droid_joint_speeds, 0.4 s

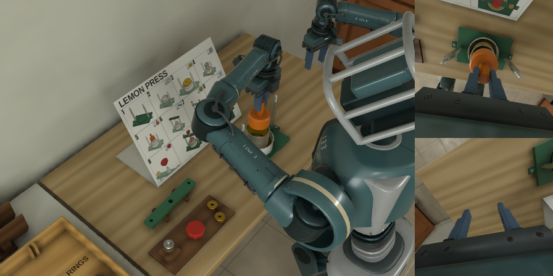R joints 119 76 -108 106 -81 98 -140, 403 -395 1044, 0 0 -100, 17 98 0, 55. L joints 104 -1 -89 81 -76 93 -97, 405 -95 1055, 0 -1 -100, 0 -100 1, 21. Torso joints 393. Base. Camera -165 810 2033, 45 -52 -73, -75 -66 1

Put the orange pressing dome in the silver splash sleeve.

[0.00, 0.00, 0.00, 0.00, 0.00, 0.00, 0.00, 0.50, -0.08, 0.03, -0.07, 0.08, -0.07, -0.08, 0.03, 1.00, 0.000, 0.000, 0.000, 0.000]
